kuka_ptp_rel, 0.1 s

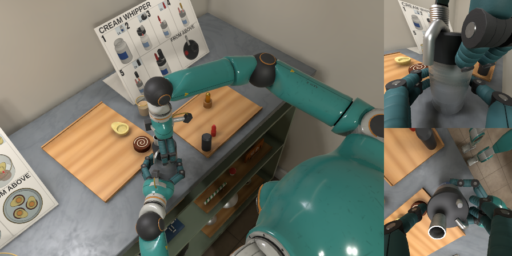R joints 120 17 -70 67 -83 97 103, 477 121 123, 1 0 -100, -89 45 0, 81, tips 0 -50 145, 12 48 147, -12 48 146. L joints 18 34 -1 130 -114 44 -114, 476 127 55, 65 -73 -19, -75 -67 0, 65, tips 0 44 145, 12 -38 147, -12 -38 146. Torso joints 433. Base. Camera -25 463 963, 47 -42 -78, -67 -74 -1

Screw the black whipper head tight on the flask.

R: PTP_REL {A1 1.12, A2 0.30, A3 0.62, A4 -0.56, A5 0.77, A6 1.08, A7 -0.30}
R: GRIP(76.2)
R: SET_thumb({thumb_x 0.0, thumb_y 4.3, thumb_z 0.0})
R: SET_index({index_x 0.0, index_y -2.8, index_z 0.1})
R: SET_middle({middle_x 0.0, middle_y -4.4, middle_z 0.0})
L: GRIP(49.7)
